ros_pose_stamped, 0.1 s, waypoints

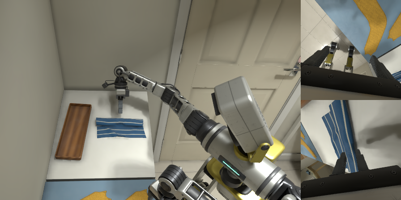R 121 -642 56, 35 45 -82, -50 -65 -57, 26. L 400 -54 252, 0 0 -100, 0 -100 0, 110. Base. Camera 771 169 1170, -52 -49 -70, -74 66 9
right_pose: {position: {x: 0.1214, y: -0.6420, z: 0.0556}, orientation: {x: -0.904, y: 0.306, z: -0.097, w: 0.284}}
right_gripper: {position: 0.0263}
left_pose: {position: {x: 0.4003, y: -0.0539, z: 0.2517}, orientation: {x: 1.000, y: 0.000, z: 0.000, w: 0.000}}
left_gripper: {position: 0.1100}
base: {forward: 0.0000, left: 0.0000, turn_left: 0.000}

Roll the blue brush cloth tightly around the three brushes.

right_pose: {position: {x: 0.1247, y: -0.6383, z: 0.0356}, orientation: {x: -0.904, y: 0.308, z: -0.093, w: 0.282}}
left_pose: {position: {x: 0.4002, y: -0.0536, z: 0.2529}, orientation: {x: 1.000, y: 0.000, z: 0.000, w: 0.000}}
base: {forward: 0.0002, left: 0.0002, turn_left: 0.000}
